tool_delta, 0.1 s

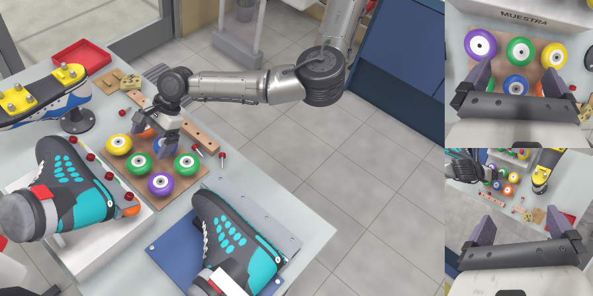R -255 472 943, -7 72 -69, -98 7 16, 94. L -140 769 608, -39 85 -34, -70 -3 71, 94. Camera 865, 4 79 61, 100 -6 0

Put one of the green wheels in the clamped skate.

R500500500 L501505513503505500500
